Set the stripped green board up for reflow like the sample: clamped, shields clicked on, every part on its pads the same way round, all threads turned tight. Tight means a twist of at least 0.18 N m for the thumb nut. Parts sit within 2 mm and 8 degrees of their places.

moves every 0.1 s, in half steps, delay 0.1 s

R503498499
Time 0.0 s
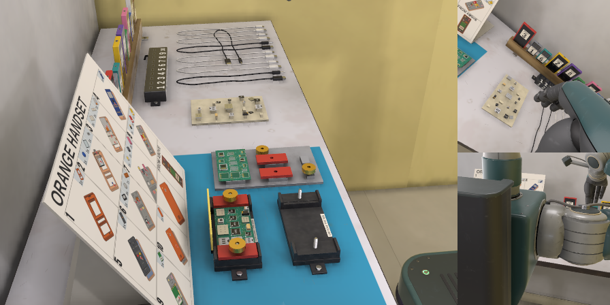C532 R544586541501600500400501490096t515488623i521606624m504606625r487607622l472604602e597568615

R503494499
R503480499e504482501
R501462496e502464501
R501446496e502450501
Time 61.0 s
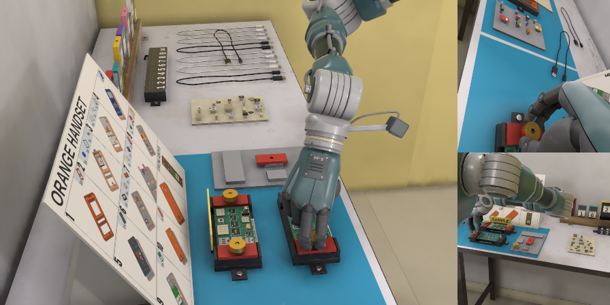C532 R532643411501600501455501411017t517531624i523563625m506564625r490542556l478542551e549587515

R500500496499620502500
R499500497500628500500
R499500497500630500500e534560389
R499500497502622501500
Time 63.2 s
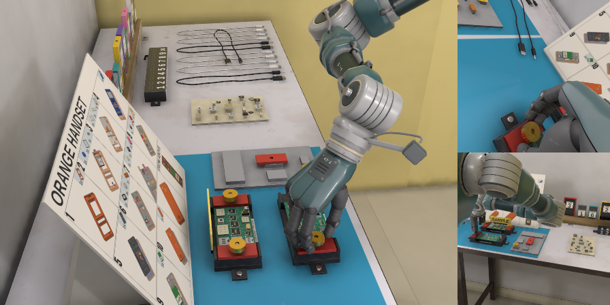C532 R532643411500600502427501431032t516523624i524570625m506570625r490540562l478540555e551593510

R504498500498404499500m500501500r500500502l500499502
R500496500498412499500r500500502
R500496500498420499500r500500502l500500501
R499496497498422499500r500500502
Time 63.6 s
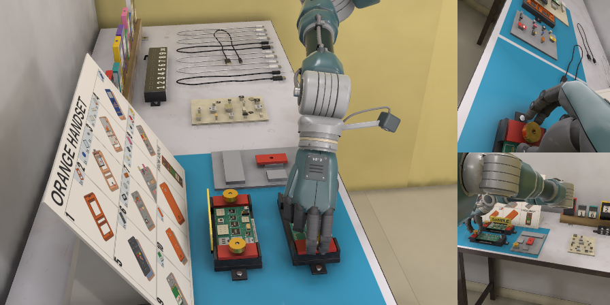C532 R532643411500600501486501401032t516523625i524570625m506570625r490540564l479539559e544577514

R501498498498418499500
R501498498500412500500e500534451
R503500499500404500500e502542434
R503500499500390500500
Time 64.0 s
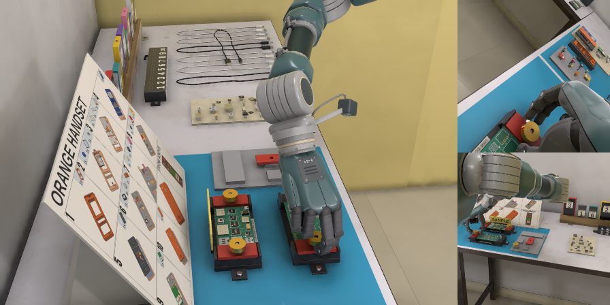C532 R531643411500600500541501409032t516523625i524570625m506571625r490540566l479539559e542576508

R502500501500378500500
R501500498502372501500
R501500498502370501500t499505500i500497500m500497500e496472369
R501498498501370503500t499510500i500491500m500491500
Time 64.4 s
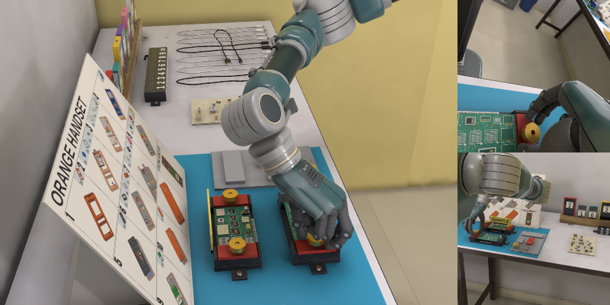C532 R531643411500600499594499467032t516523625i524570625m506571625r490540566l479539559e541579487

R498498499501386503500t500511500i500489500m500489500
R500498500504432501500t500503499i500500499m500501500
Rt500506497i500502499m500502499r500500498l500500499
R501500503501498503500t499512496i499500499m500499498r500500497l501500497
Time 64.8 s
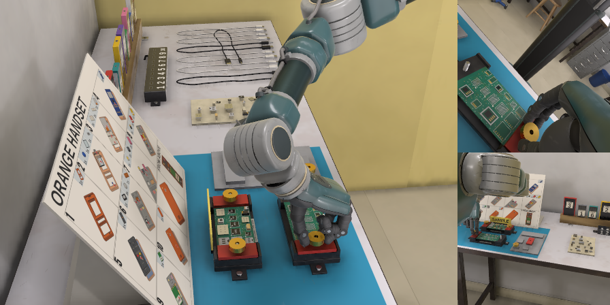C532 R531643411501600499592499538020t517528625i524562625m507563626r490540566l479539559e542574468

R502500501501518503500t500514496i499497499
R502500501501562503500t500514496i499495499m500495499r500500497l501501497e492506546
R504500501501602503500t500514496r500500497l500500498
R503500503499624502500l500500498
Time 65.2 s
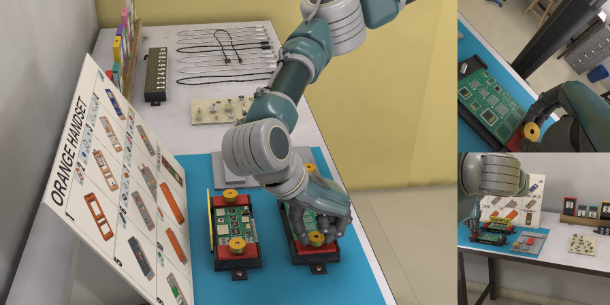C532 R531643411501600500597499524018t516530624i523563624m507564624r490540563l479539556e542575471

R504500501499630502500t501513496i500496499m499495498r500500497l500500498e503526628
R504500500500632500500l500501498
R505498498500628500500t503513496r500501497l500501498e515510620
R503498497497616501500
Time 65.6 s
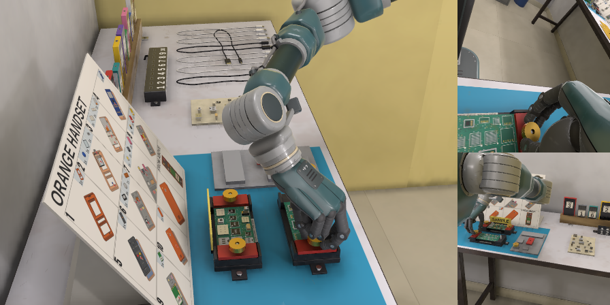C532 R531643411500600501582501442018t515531624i524562624m506565624r491540559l479540554e542580495

R503498497497604501500m500494498l500501498
R503498497497596501500i499496499r499501499
R503498497497590501500e515504543
R504498495500586500500
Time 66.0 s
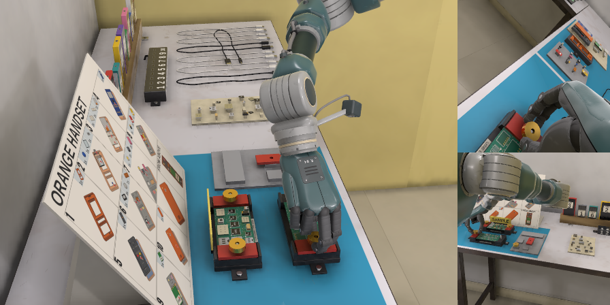C532 R532643411500600501521501402017t516531624i524562624m506565624r490541557l478541552e544580511

R504498495500584500500r500501499
R502500494500588500500
R501500496497594501500
R501500496499606502500
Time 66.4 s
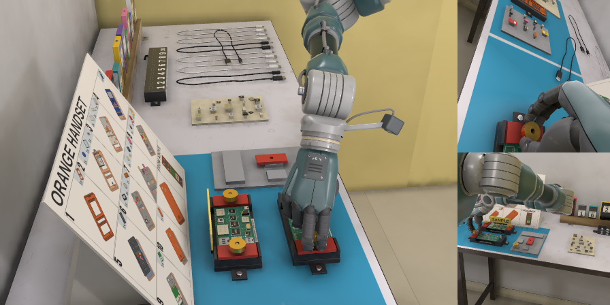C532 R532643411501600501463501407017t516531624i523562624m506565624r490542556l478541551e548585515

R500500496499618502500
R500500496502626501500
R497500497502628501500e531564390
R497498497502630501500
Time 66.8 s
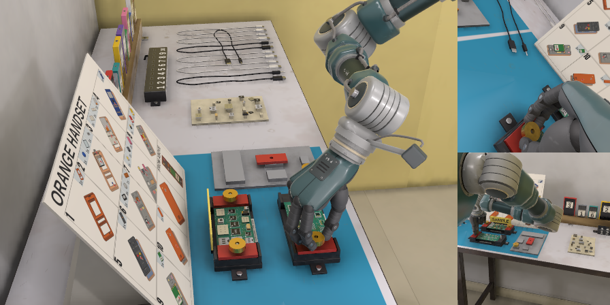C532 R532643410501600499408500460017t516531624i523562624m506564624r490542556l478541551e556601504

R498498499502628501500e532536375
R500498500502594501500
R500498500502546501500
R502498501
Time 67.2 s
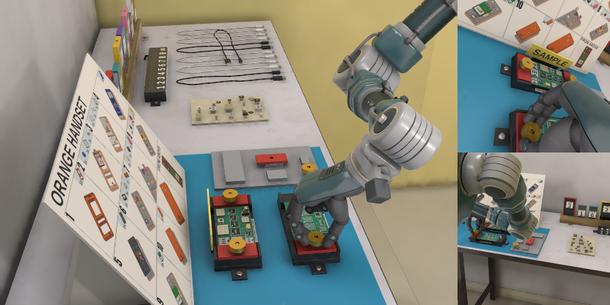C532 R531643410500600499408500539017t516530624i523562624m506564624r490542556l478541551e562609482

hold
hold
Rt501509498i500498500m500497499
R500498500500498500500t500502500i500499500m500499500
R500498500500496500500t500499500i500501500m500501500e492492503
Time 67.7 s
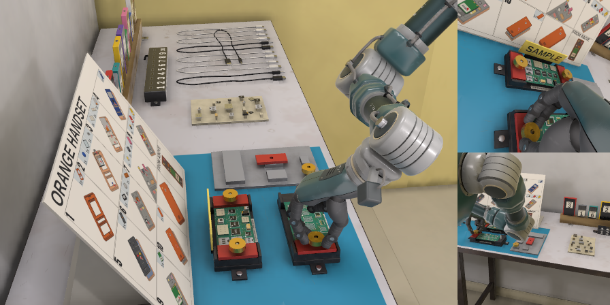C532 R531643410500600500410500544018t516530624i523562625m506564624r490542556l478541551e563609481

R501498498500488500500t500499500i500502500m500502500
R503500499502448501500t500499500i500503500m500502500
R504500500502404501500t500498500i500503500m500503500e467472593
R504500501500378500500t500497500i500503500m500503500
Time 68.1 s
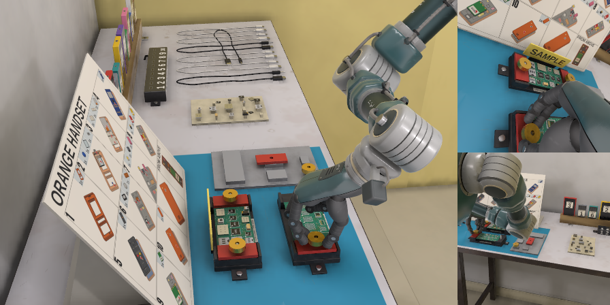C532 R531643410500600500405500531022t516528624i524564625m506566624r490542556l478541551e561608484

R504498501500372500500t500497499m500502500e465444620
R506500500500370500500r500500501
R506498500500372500500t500498500i500502500m500501500r500498503l500499504
R506498500498384499500i500503501m500502501r500498506l500499503e466420564
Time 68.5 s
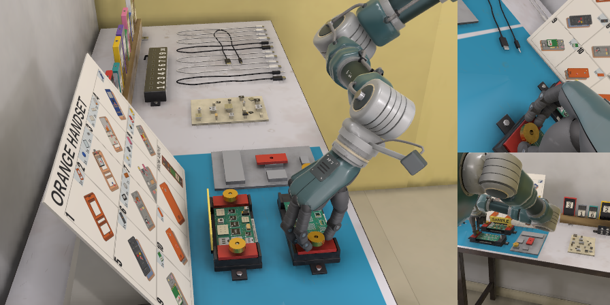C532 R531643410500600501414500449028t516525624i524567625m506568624r490542556l478541551e554598506

R503496499498396499500t499499501r500499504l500498506
R503498499499404497500r500500503
R503498499498410499500i500501500r500500502l501499504
R500498500498416499500r500500502
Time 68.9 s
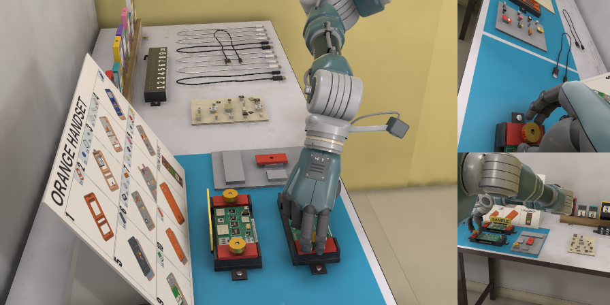C532 R532643411500600501472501404032t515523625i524570626m506570625r490540562l478539557e547582515

R500498500498416499500r500500502
R501498498500412500500r500500502l500500501
R503498499500410500500r500500502
R503500499500402500500r500500502
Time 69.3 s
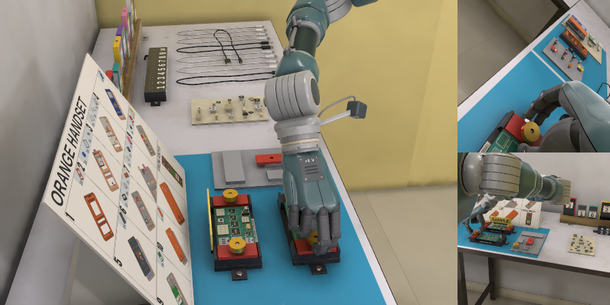C532 R531643411500600501530501405032t515523625i524570626m506570625r490540564l479539559e543576510

R502500501500388500500
R501500498500376500500
R501498498502372501500e492482370
R501498498502372501500t500506500i500494500m500495500
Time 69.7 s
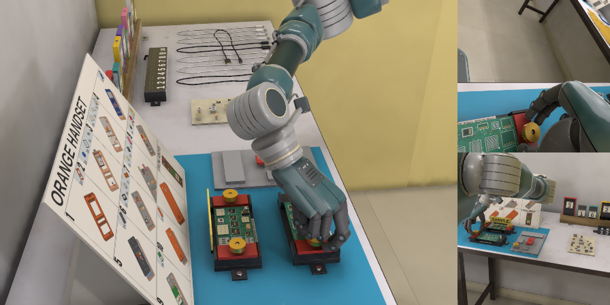C532 R531643412500600500587500451032t515523625i524570626m506570625r490540566l479539560e541578492

R500498500502370501500t500512500i500489500m500489500e507470374
R500500500502394501500t500504499i500498499m500498499
R500498500501442503500t501508498i499497499m500497499r500500498l500500499
Rt500512496i499497498m500496497r500500497l501500497
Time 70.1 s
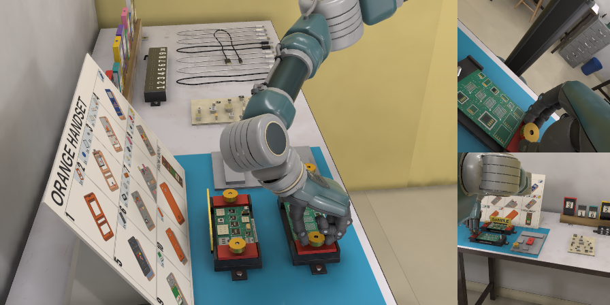C532 R531643411501600499595499532020t516529625i524563626m506564626r490540566l479539560e541573470

hold
R504500501502524501500t500513496i500496499r500500497l501501497
R504500501502570501500t501513496m500495498r500500497l501501497
R504500501500610500500e489518592
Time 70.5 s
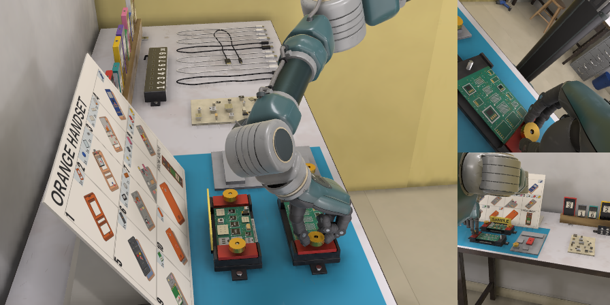C532 R531643411500600500594500535018t516530624i523562624m506564624r490540563l479539557e542573469

R504500501500628500500r500500497l500500498
R504500500500630500500l500500498
R504500500498630499500e511520629
R504498500497624501500r500501498l500501498
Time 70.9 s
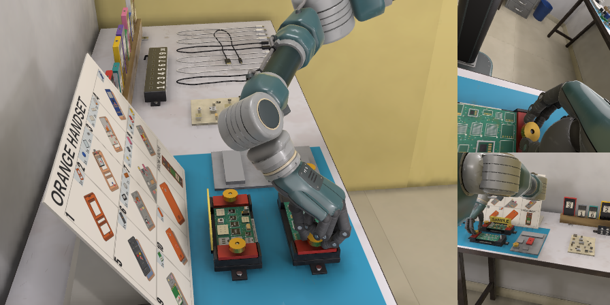C532 R531643411500600501590501457018t515531624i524562625m506564624r490540559l479540554e540577490

R503498497498610499500
R503498497498600499500
R503498497498590499500t503512497i499495499m500493498r499501499l500501499
R503498497497584501500e512500539
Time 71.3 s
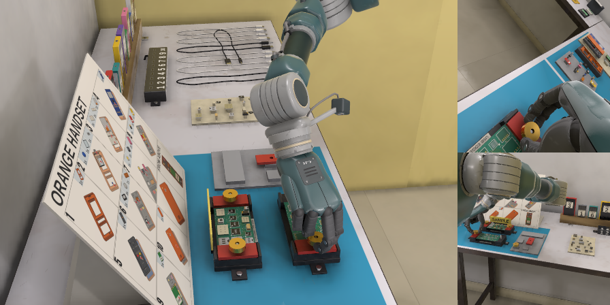C532 R532643411500600501534501406018t515531624i524563625m506565625r491541558l479541552e543578509

R504500495499580502500
R504500495500580500500r500501499
R504500495500586500500
R501500496500592500500
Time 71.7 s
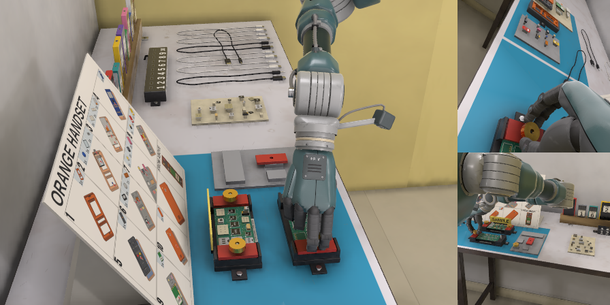C532 R532643411500600501479500402017t516531624i523562625m507564625r490542557l478542551e546580515

R501500496500604500500
R500502496500616500500
R500500496500626500500e530576413
R499500497500630500500
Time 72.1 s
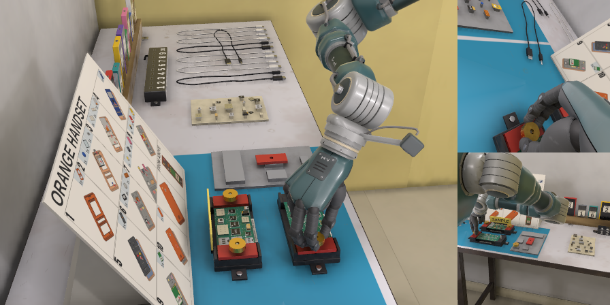C532 R532643410501600500421500439017t516531624i523562625m507564625r490542556l478542551e552594509

R499500497502630501500e531556379
R499500497502630501500
R501500498503600499500t503514496i499497499r500501499
R502498501503552499500
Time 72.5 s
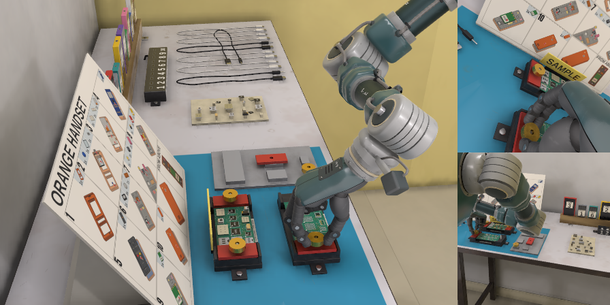C532 R531643410500600499403500523018t515530624i523561625m507563625r490542556l478542551e559606487

R502500501
hold
hold
Rt501510497i500497499m499496498
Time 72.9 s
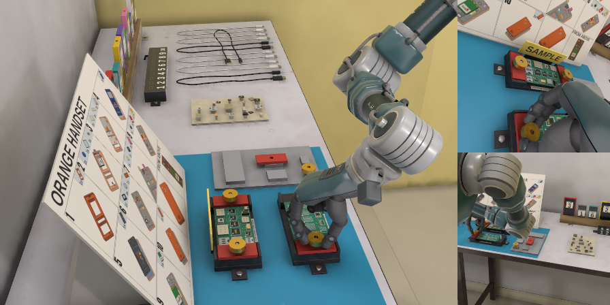C532 R531643410500600499410500544018t517530624i523562625m507564625r490543556l478542551e561608481

R501500498502498501500t500503500i500499500m500499500
R501498498502496501500t500499500i500501500m500501500
R501498498500488500500t500499500i500502500m501502500
R503500499500450500500t500498500i500502500m500502500e477482551
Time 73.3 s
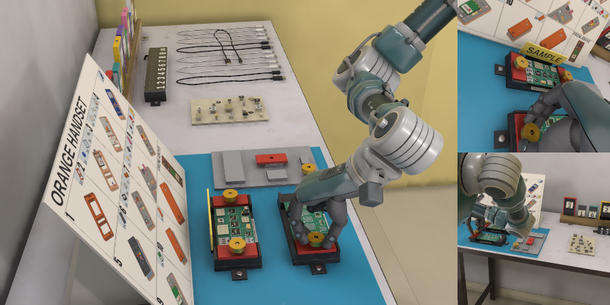C532 R531643410500600500409500542020t516529625i523563625m506565625r490543556l478542551e561608481

R502500501500404500500t500498500i500503500m500503500
R503500503500378500500t500495500i500505500m500505500r500499502l500499501
R506500502500372500500t499495499i500505500m500504500r500498504l500499503e466442618
R506500500500370500500r500497505l500499503
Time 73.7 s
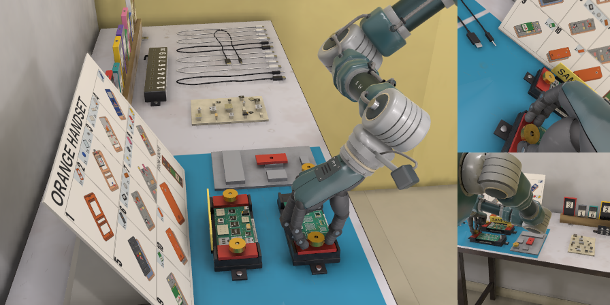C532 R531643410500600500402500480028t516525625i523567625m507569625r490542557l478541551e556603496

R506498500500372500500t499499500r500499506l501499505
R504498500500384500500i500501500r500499503l500499504e469420563
R504496500498396499500r500500502l500500503
R503496499498404499500r500500502l500500502e460410510
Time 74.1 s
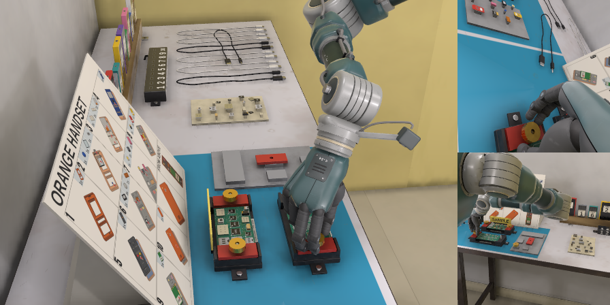C532 R532643411500600501449501414032t515523624i523570625m506570625r490540563l478540557e550588513

R500498500498412499500r500500502
R497498501500420500500r500500502
R500498500500422500500r500500502l501500501
R501498498500418500500
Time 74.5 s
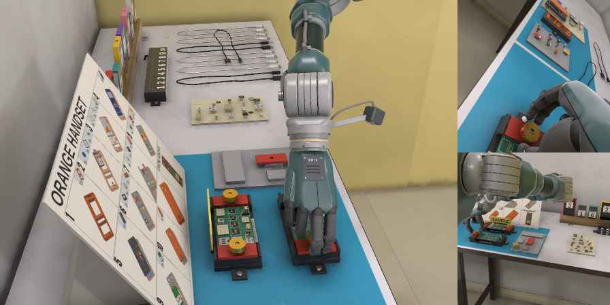C532 R532643411500600501507501400032t515523625i523570625m506570625r490540565l478540558e543574513

R501498498498412499500e503540454
R503500499501404498500l500499501e506550436
R504500501501390498500
R500500500500378500500
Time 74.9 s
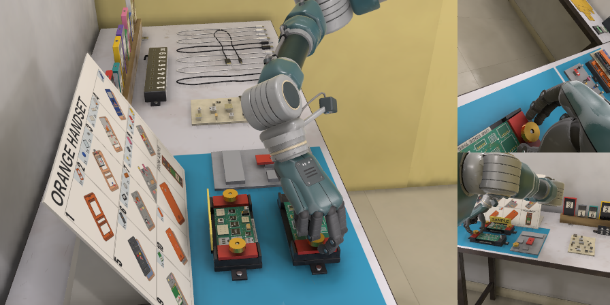C532 R531643411500600500564500423032t515523625i523570625m506570625r490540566l479539559e542579504

R501500498499372502500e488480373
R501500498501372503500t500504500i500498500m500497500
R500498500501372503500t500510500i500492500m500491500
R500498500504386501500t500511500i501490500m500489500e510472394
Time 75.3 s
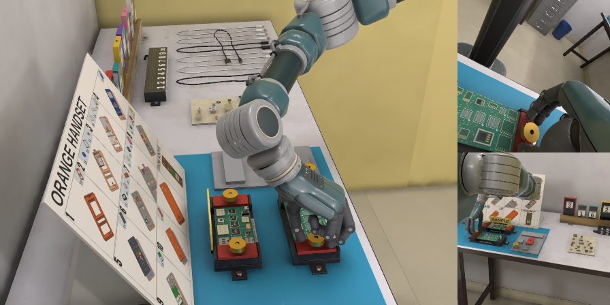C532 R531643411500600499600500499029t515525625i523569625m506569625r490540566l479539560e541577481

R500498500504430501500t500502499i501500500m500499500
R500498500t499505498i500502500m500501499r500500499l500501499
R500500500501498503500t499510496i499501499m500499498r500500497l501500497
R502500501501518503500i499498499
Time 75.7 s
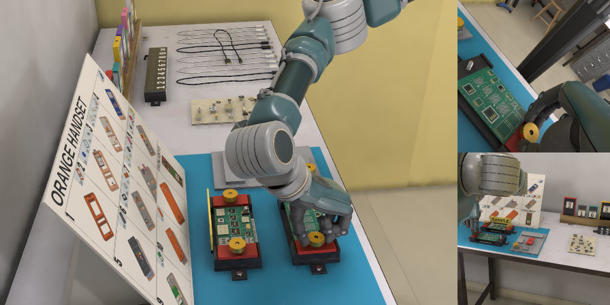C532 R531643411501600500592499540021t516529624i524565625m507565625r490540566l479539559e542573468

R504500501499562502500r500500497l501500497
R506500502499602502500t500509498i500498500m499496499r500500497l501500497e491522589
R503498503500624500500t501511497m499496498r500500497
R504498501500630500500i500498499r500500497l500500498e502524626
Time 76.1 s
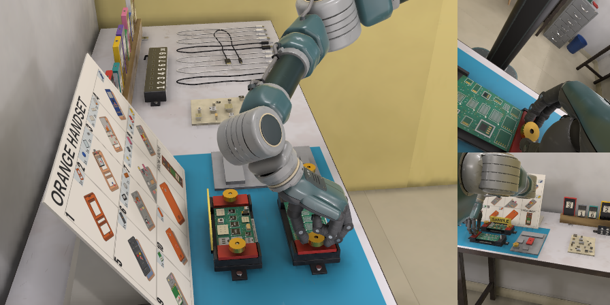C532 R531643411499600500600501494019t515530624i523564624m506565625r490540561l480539555e541576476

R504500500498632499500t502513497i499496499m500494498r500500497l500500498
R504498500498626499500m500493498l500500498e515512620
R505498498498614499500r500501498l500501498
R503498497498602499500
